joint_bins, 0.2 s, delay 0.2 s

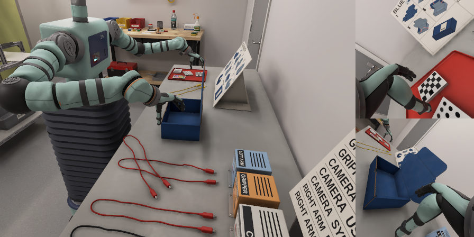R joints 22 82 -17 109 118 -49 -16, 477 -317 151, 18 19 -97, 67 69 26, 81, tips 13 -11 103, 17 89 104, 4 90 105. L joints 17 57 8 77 76 -64 10, 529 562 62, 16 1 -99, -98 -8 -16, 67, tips 13 1 104, 18 -79 105, 3 -79 106. Torso joints 270. Base. Camera 588 -986 532, -11 86 -50, 99 13 1

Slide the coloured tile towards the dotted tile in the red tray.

128 128 128 128 128 128 128 255 128 128 128 128 128 128 128 128 128 100 130 145 138 141 133 116 213 128 128 128 128 128 128 128 128 128 128 128 128 128
